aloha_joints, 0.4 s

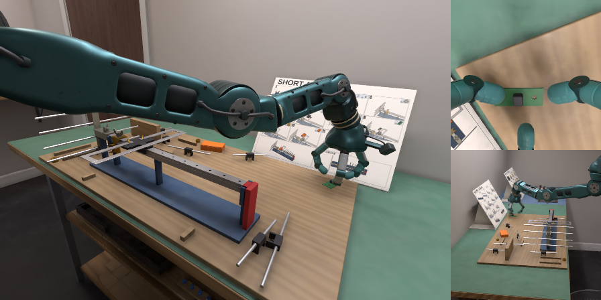R joints 27 68 36 -16 -67 -156, 651 -327 33, 0 0 -100, -64 76 0, 48, tips 0 -32 136, 28 16 136, -28 16 137. Torso joints 497. Base. Camera 46 -362 315, 78 50 -38, 56 -83 5
[0.478, 1.186, 0.625, -0.271, -1.164, -2.726, 0.33, 0.000, -0.032, 0.136, 0.028, 0.016, 0.136, -0.028, 0.016, 0.137, 0.497, 0.000, 0.000, 0.000]

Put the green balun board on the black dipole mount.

[0.477, 1.209, 0.501, -0.286, -1.068, -2.694, 0.33, 0.000, -0.032, 0.136, 0.028, 0.017, 0.137, -0.027, 0.016, 0.136, 0.497, 0.000, 0.000, 0.000]
